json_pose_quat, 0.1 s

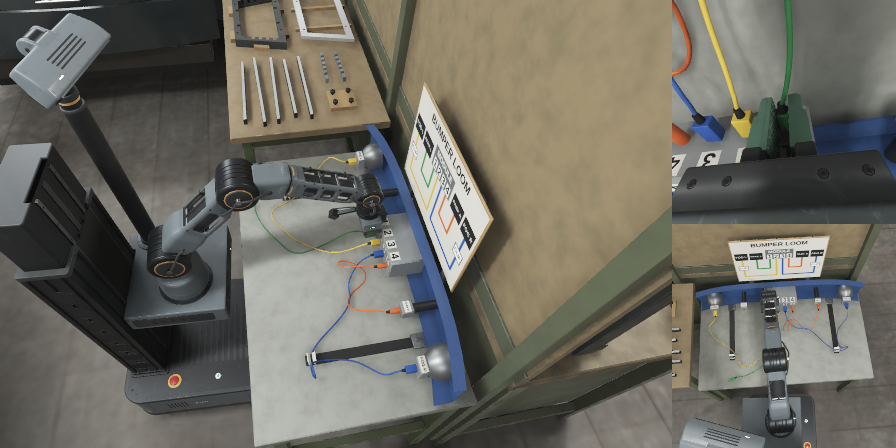R 620 47 59, 12 1 -99, -6 100 0, 12. Base. Camera 401 -647 1092, 10 57 -81, 99 -13 3
{"arm": {"position": [0.620, 0.047, 0.059], "rotation": [0.058, -0.028, 0.998, 0.001], "gripper": 0.012}, "base": [0.000, 0.000, 0.000]}

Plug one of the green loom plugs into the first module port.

{"arm": {"position": [0.623, 0.048, 0.060], "rotation": [0.063, -0.028, 0.998, 0.001], "gripper": 0.025}}
